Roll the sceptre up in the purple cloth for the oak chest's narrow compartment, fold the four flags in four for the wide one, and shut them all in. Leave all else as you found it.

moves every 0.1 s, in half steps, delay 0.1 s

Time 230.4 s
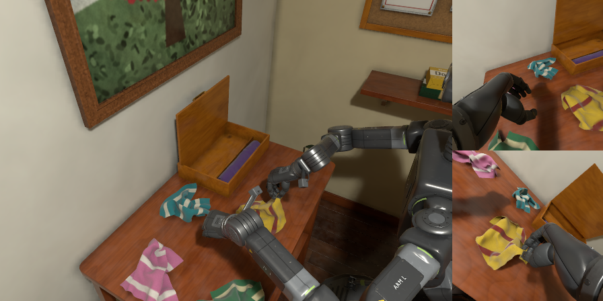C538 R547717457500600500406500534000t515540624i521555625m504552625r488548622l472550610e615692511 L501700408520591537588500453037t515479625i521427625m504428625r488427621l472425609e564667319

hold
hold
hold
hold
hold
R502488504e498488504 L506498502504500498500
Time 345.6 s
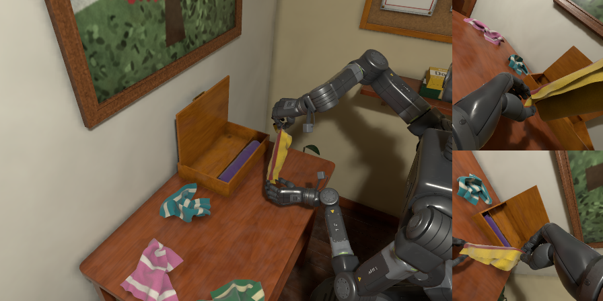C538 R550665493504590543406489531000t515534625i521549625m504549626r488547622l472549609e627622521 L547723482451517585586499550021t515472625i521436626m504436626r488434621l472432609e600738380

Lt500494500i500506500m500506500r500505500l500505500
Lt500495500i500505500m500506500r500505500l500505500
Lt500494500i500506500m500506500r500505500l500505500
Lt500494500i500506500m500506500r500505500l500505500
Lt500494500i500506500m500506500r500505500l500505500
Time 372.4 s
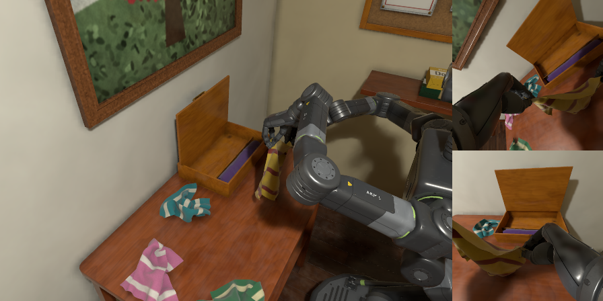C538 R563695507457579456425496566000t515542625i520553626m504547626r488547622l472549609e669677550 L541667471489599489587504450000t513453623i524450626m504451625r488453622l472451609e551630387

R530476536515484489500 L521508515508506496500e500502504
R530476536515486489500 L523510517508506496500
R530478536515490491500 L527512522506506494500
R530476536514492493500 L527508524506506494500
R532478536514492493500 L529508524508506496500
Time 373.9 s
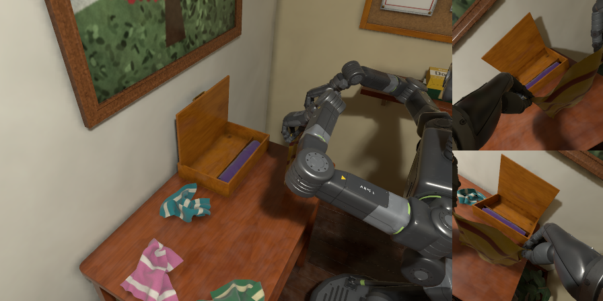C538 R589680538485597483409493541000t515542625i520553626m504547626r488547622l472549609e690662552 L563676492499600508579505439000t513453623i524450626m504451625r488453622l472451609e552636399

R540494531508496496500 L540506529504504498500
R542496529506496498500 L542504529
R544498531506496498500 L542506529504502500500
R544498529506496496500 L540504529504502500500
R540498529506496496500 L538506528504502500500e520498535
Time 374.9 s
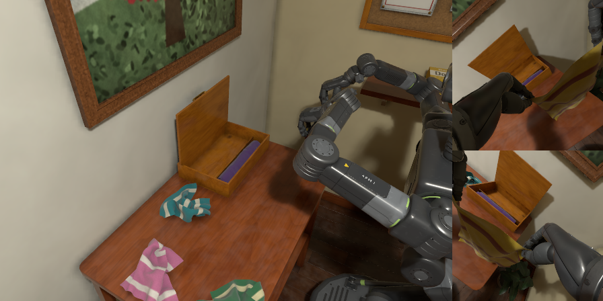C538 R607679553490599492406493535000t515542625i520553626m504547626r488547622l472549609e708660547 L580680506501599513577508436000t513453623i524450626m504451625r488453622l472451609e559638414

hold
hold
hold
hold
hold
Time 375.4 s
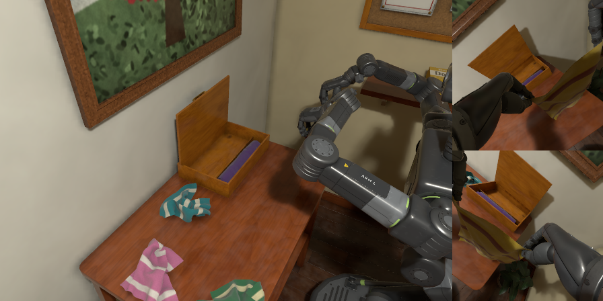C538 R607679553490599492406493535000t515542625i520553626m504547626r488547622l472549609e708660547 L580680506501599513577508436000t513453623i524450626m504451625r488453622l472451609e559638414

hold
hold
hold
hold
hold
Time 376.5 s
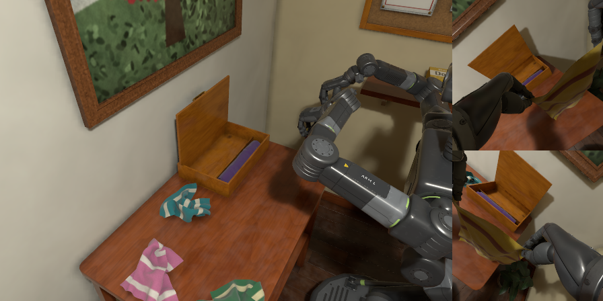C538 R607679553490599492406493535000t515542625i520553626m504547626r488547622l472549609e708660547 L580680506501599513577508436000t513453623i524450626m504451625r488453622l472451609e559638414

R506522494502502498500 L503522490498498500500
R500528496 L498528492498496502500
R490526503502502500500 L490526499
R479522509 L480522507
R473520510 L473522510
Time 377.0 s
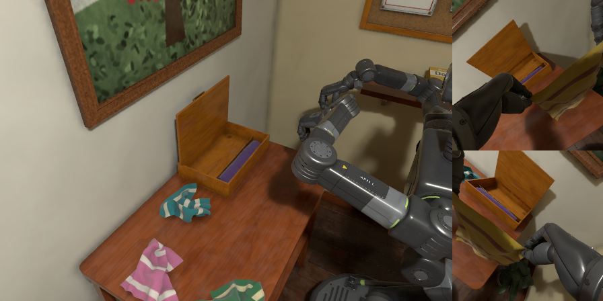C538 R607685553490599494407493536000t515542625i520553626m504547626r488547622l472549609e710660547 L579686505500599512578508438000t513453623i524450626m504451625r488453622l472451609e559640414

R473522510 L471522510
R473520512e481498509 L473520510
R475520511e482500505 L475522511500500500500
R475520511 L477522511
R477524511 L477522511
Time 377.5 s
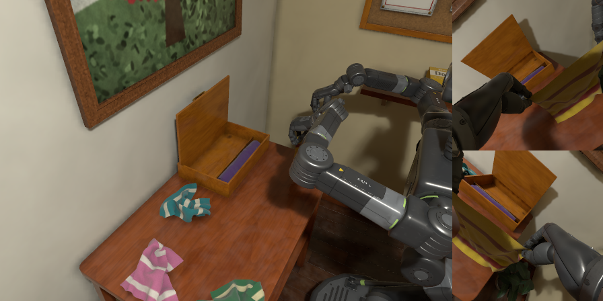C538 R600691557490599494407493536000t515542625i520553626m504547626r488547622l472549609e704661549 L572692508500599511578507438000t513453623i524450626m504451625r488453622l472451609e558645414

R477522511 L477522511
R477522509 L475522511
R475522511 L475524511
R477522511 L477522509
R477522509 L477522509
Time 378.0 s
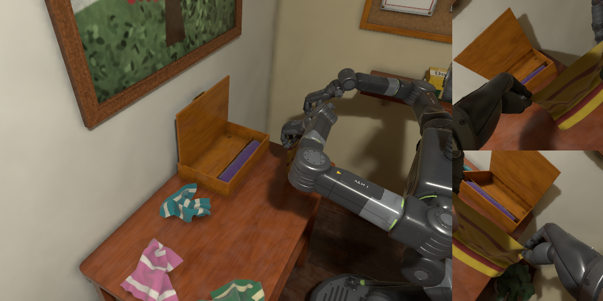C538 R593698560490599494407493536000t515542625i520553626m504547626r488547622l472549609e698664550 L566699512500599511578507438000t513453623i524450626m504451625r488453622l472451609e558650416

R477522509 L477522511
R477522509 L477522511
R477522511 L477524511
R477522511 L477524509e502534506
R477524511 L477522509
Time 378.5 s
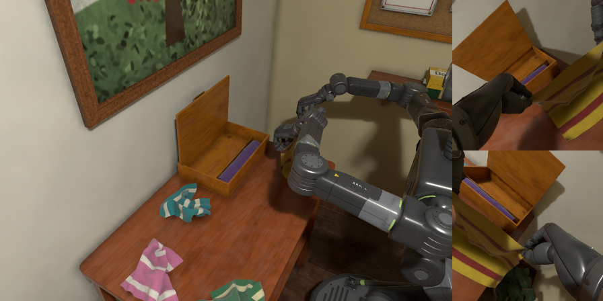C538 R587705563490599494407493536000t515542625i520553626m504547626r488547622l472549609e692667551 L559705515500599511578507438000t513453623i524450626m504451625r488453622l472451609e558654417

R477522511 L477524509
R477520509 L477522511
R482518507 L482518507
R488512503 L488512503
R494504500
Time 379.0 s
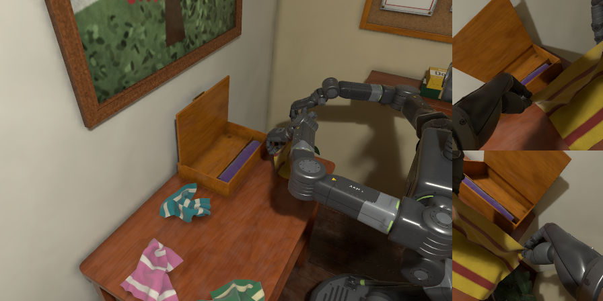C538 R581711567490599494407493536000t515542625i520553626m504547626r488547622l472549609e686670552 L553712519500599511578507438000t513453623i524450626m504451625r488453622l472451609e559661419

L500500498
L500496498
hold
hold
hold
hold
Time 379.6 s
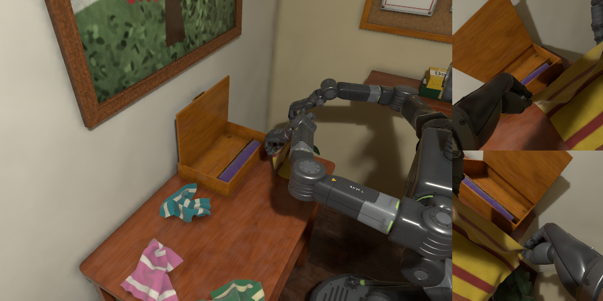C538 R580712567490599494407493536000t515542625i520553626m504547626r488547622l472549609e685670552 L553713519500599511578507438000t513453623i524450626m504451625r488453622l472451609e559661419

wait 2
R508498495 L510500493
R517502489502500502500 L519504489502500502500e498516496
R529508484502498504500 L531510484504500504500e496528494
R535512482502498506500 L537512480504498504500e496526492
R539518482504500508500 L539518478506498506500
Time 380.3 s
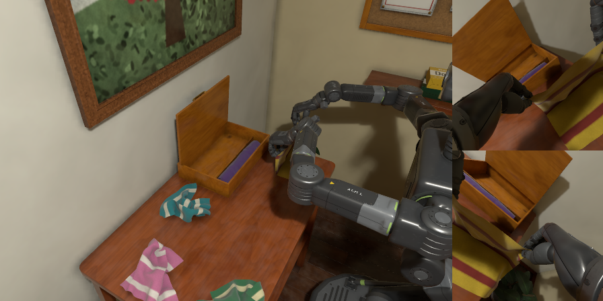C538 R584714565488599495407491535000t515542625i520553626m504547626r488547622l472549609e690670551 L557714517498599513578510438000t513453623i524450626m504451625r488453622l472451609e558664418

R537520482504500508500 L539522480506498506500
R533526482504498508500 L537526482506500506500
R531528484504498508500 L535526482505500508500
R531532484504498508500 L531530482505498508500
R529532484504498508500 L531532484506498506500
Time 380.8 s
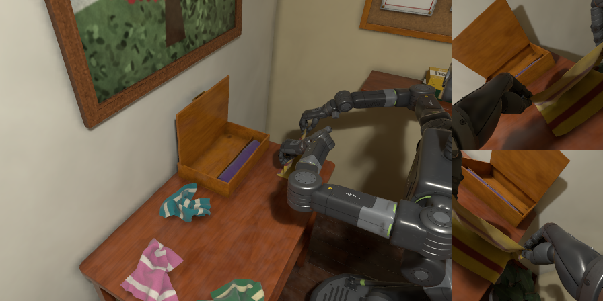C538 R593721561481598498408482534000t515542625i520553626m504547626r488547622l472549609e701668549 L567721513491598518578518440000t513453623i524450626m504451625r488453622l472451609e558669416

R527532486502498508500 L529536484506498506500
R525534487502498508500 L527536484506498506500
R523536487503498510500 L527538486505498508500e512548501
R523538487503500510500 L525538487505500508500e516562497
R523540489503500510500 L525540487507500508500e518568493
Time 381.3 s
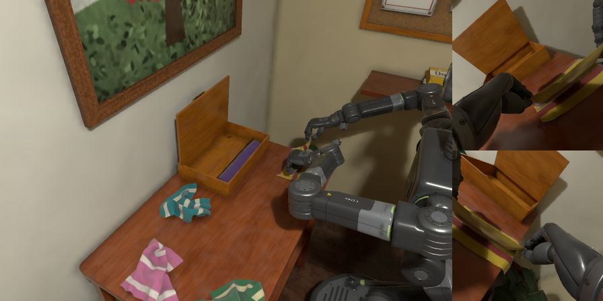C538 R599730559473596500409474532000t515542625i520553626m504547626r488547622l472549609e708666547 L573731510484596523577526442000t513453623i524450626m504451625r488453622l472451609e559678416

R521538489505500512500 L521538487507500508500e519564491
R517532489503500510500 L517532489505500508500e518552493
R511522491502498506500 L510522493506500506500e514536495
R504508496502500504500 L506510496e508520498
hold
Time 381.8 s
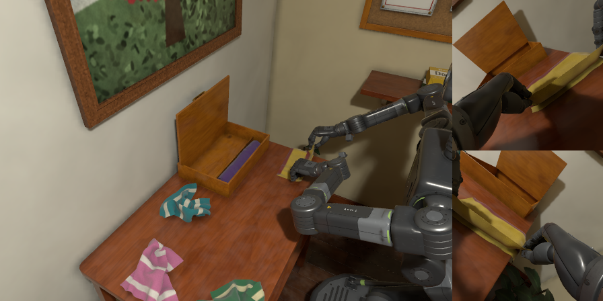C538 R603739557465594503411466531000t515542625i520553626m504547626r488547622l472549609e711666546 L578739508478594528575534444000t513453623i524450626m504451625r488453622l472451609e563693414

R500498498
hold
L500500498
hold
hold
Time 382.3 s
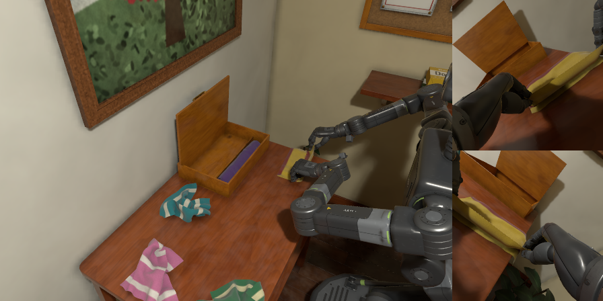C538 R603739557464593503411465531000t515542625i520553626m504547626r488547622l472549609e711666546 L578740508478593528575534444000t513453623i524450626m504451625r488453622l472451609e564694413

L498498498
L498500498
hold
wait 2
R494484502500498496500 L496486500498498498500
R488472505498498494500 L492472502496498496500
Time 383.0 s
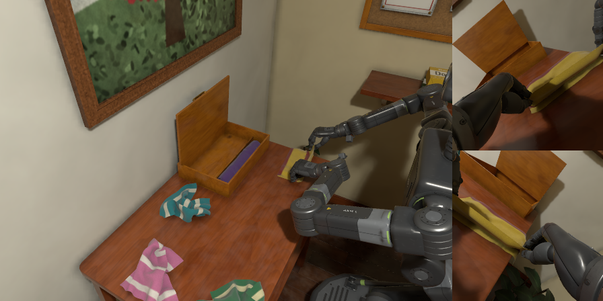C538 R603739557465593503411465531000t515542625i520553626m504547626r488547622l472549609e711666546 L577740508478594528575534444000t513453623i524450626m504451625r488453622l472451609e564694413

R481460509498496492500 L488460505494498494500
R477454509497496490500 L484454505495496492500
R473450508497496490500 L480448507495496492500
R469448510497496488500 L475448511493496490500
R463446516497496488500 L469446516493498490500
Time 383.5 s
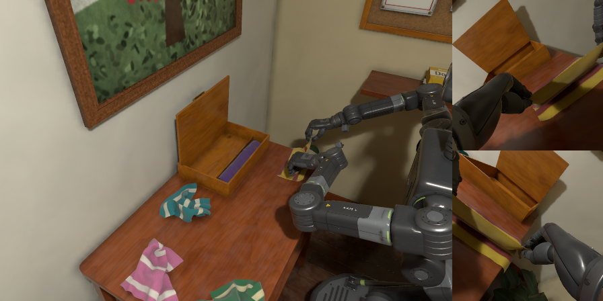C538 R599730559472596500408473529000t515542625i520553626m504547626r488547622l472549609e709666547 L574730509483596523579527445000t513453623i524450626m504451625r488453622l472451609e562689415

R459448520497498488500 L461448520493500490500
R455452519497500490500e449506515 L454452523495500492500e495456514
R451458521497500490500 L450458523495500492500e493444516
R448464525497500490500 L448466525495500492500e497444516
R446478527499500490500 L444478527495500492500e505462518
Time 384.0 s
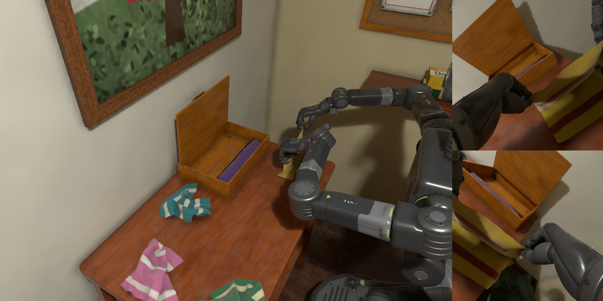C538 R588717565482598496406484529000t515542625i520553626m504547626r488547622l472549609e697668550 L564718515492598516581516444000t513453623i524450626m504451625r488453622l472451609e560678418

R450490525500500494500 L450490525496500494500e509482517
R463506518 L465504518
R477510509 L479510509
R492504502
hold
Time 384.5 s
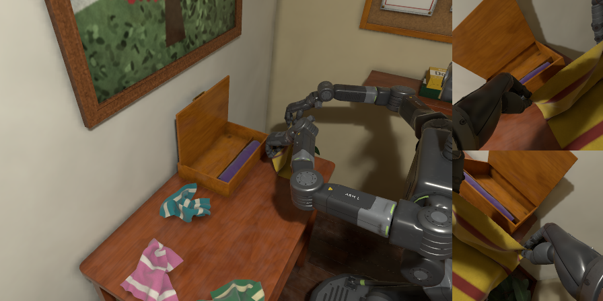C538 R576717571487599495405489528000t515542625i520553626m504547626r488547622l472549609e683671552 L553717521497599513582510443000t513453623i524450626m504451625r488453622l472451609e562674421

R502496498500500500500 L500496496
hold
hold
L500498498
hold
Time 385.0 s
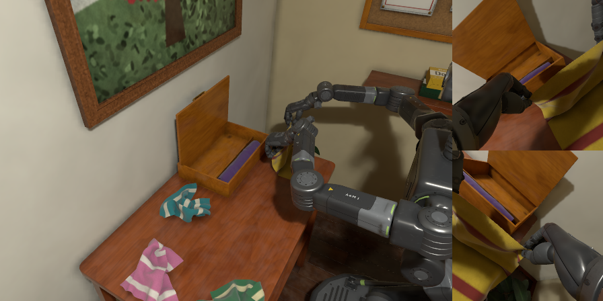C538 R576717571487599495405489529000t515542625i520553626m504547626r488547622l472549609e682671552 L552718521496599513582511443000t513453623i524450626m504451625r488453622l472451609e562674421

L502496498
hold
hold
hold
R510498493 L511496491502500502500
R521498487502500504500 L521498485504500504500
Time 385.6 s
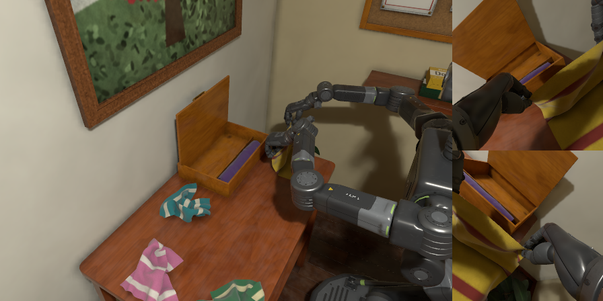C538 R576717571487599495405489528000t515542625i520553626m504547626r488547622l472549609e683671552 L553717521496599513582511444000t513453623i524450626m504451625r488453622l472451609e562674421

R533498480502500506500 L533500480504500504500
R542502475502500506500 L542502476504500504500
R544504475502500506500 L544506475504500506500
R544510475502500506500 L544512475504500506500e498508494
R542516476502500506500 L540516476504500504500
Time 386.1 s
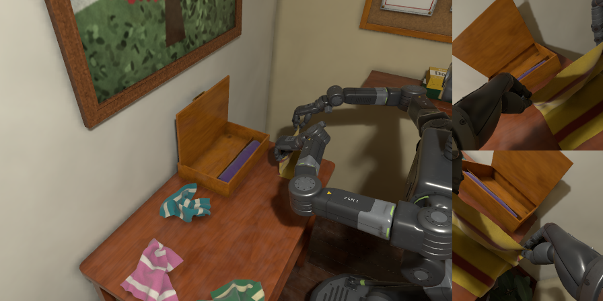C538 R586718566482598496406484528000t515542625i520553626m504547626r488547622l472549609e693669551 L562719516491598517581517444000t513453623i524450626m504451625r488453622l472451609e560676418

R540520476504500508500 L538520476504500506500
R538526476504500508500 L538526476504500506500
R535528478502500508500 L537528478505500508500
R533532480503500510500 L533530480507500510500e508536496
R531532484505500514500 L531534482507500510500e514550495
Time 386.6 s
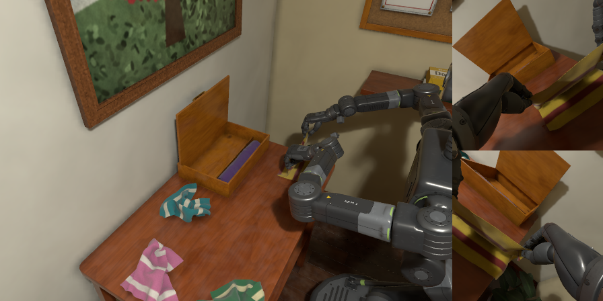C538 R595725561475597499407476528000t515542625i520553626m504547626r488547622l472549609e705666548 L572725511485597521580525445000t513453623i524450626m504451625r488453622l472451609e560681416

R527536484505500514500 L527536484507500510500e518558493
R523534485503500514500 L523536485509500513500e521556491
R517532489503500512500 L517532489509500511500e519550491
R510524493503500510500 L510524493507500508500e516540493
R506518492503500510500 L508520495505500508500e516534495
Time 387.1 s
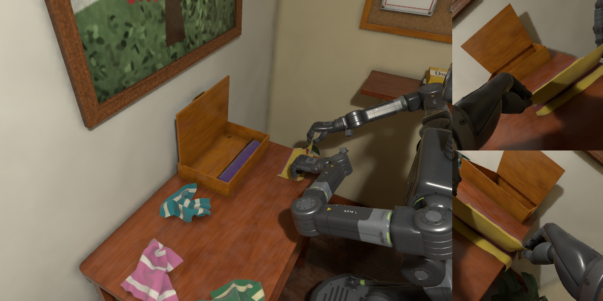C538 R601734558463593503411464527000t515542625i520553626m504547626r488547622l472549609e711665546 L577734508475593528577536447000t513453623i524450626m504451625r488453622l472451609e564694414

R506518494501500510500 L506518494505500508500e516530495
R506518494502500508500 L506518494505500508500e516530493
R504516496504500508500 L504518494505500508500e514528493
R502508496 L504512496e510518497
hold
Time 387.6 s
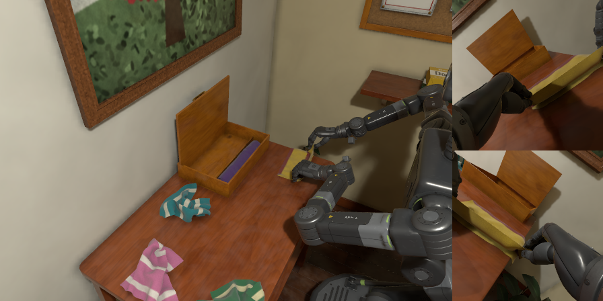C538 R603739557456590505414456526000t515542625i520552626m504547626r488547622l472549609e711667546 L578739507469589532574544449000t513453623i524450626m504451625r488453622l472451609e568702412

hold
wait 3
R496498500
R494498500
hold
hold
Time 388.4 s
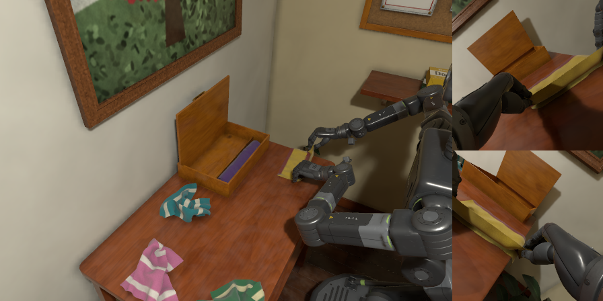C538 R602739557456590505414456526000t515542625i520552626m504547626r488547622l472549609e711667546 L579739507469589533574545449000t513453623i524450626m504451625r488453622l472451609e569703412

hold
R494488500498500498500 L494492500498500496500e502504498
R490480501498500494500 L488484501494500494500
R486474503498500492500 L486478503494500494500
R486474505498500492500 L488474505496500494500
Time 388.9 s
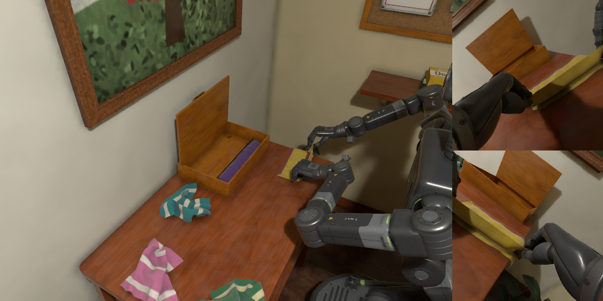C538 R601738557457590504413458527000t515542625i520552626m504547626r488547622l472549609e711667546 L578738507471590531575542449000t513453623i524450626m504451625r488453622l472451609e568704411

R488472505498500492500 L488474505496500492500
R488474503497500490500 L488474505495500492500
R488474503497500490500 L488474503495500492500
R484472505497500490500 L486470505495500492500
R473460510497500486500 L473460512493500490500e481450515
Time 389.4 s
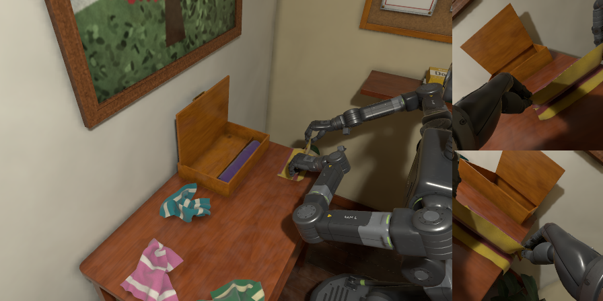C538 R598731559465594502410466528000t515542625i520553626m504547626r488547622l472549609e709665547 L575732509477594527578534447000t513453623i524450626m504451625r488453622l472451609e567700412

R459448518495500484500 L459450520489500485500e471418522
R447444523495498482500 L446444527489500483500e471406522
R438450528495498482500 L440450530491500485500e479408521
R434464532495500484500 L434464532491500487500e493428522
R434478532497500488500e415504513 L432478534493500488500e505456522
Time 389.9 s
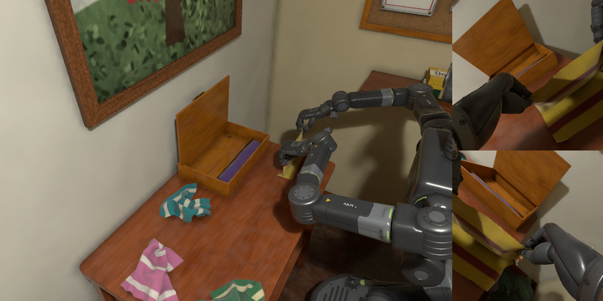C538 R587720565479598497406481528000t515543625i520553626m504547626r488547622l472549609e697667550 L564720515489598518581520444000t513453623i524450626m504451625r488453622l472451609e561681417

R442490527499500490500 L442488529495500490500
R459494520498500494500 L459494520
R481496509 L482498507500500498500
R496496500 L496498500500500500500
hold
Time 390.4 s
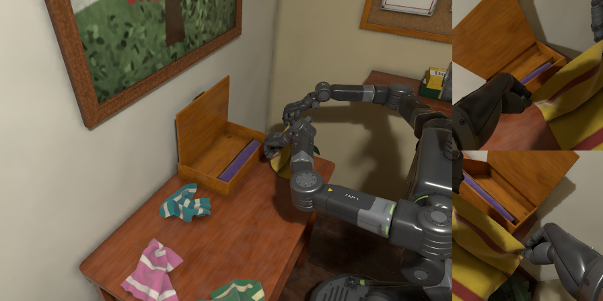C538 R574718571487599494405489529000t515543625i520553626m504548626r488547622l472549609e681668552 L551718521496599513582511444000t513453623i524450626m504451625r488453622l472451609e562675421

hold
hold
R500498498
R502498498
hold
hold
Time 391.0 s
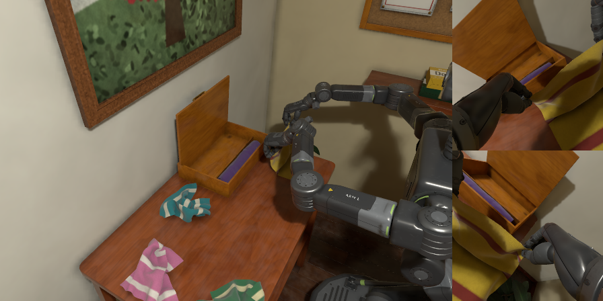C538 R575718571487599494405489529000t515543625i520553626m504548626r488547622l472549609e681668552 L551718521496599513582511444000t513453623i524450626m504451625r488453622l472451609e562675421

hold
hold
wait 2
R510500493502500500500 L510500493
R521502487502500502500 L521502487502500502500
R533504482502500506500 L531504480504500506500
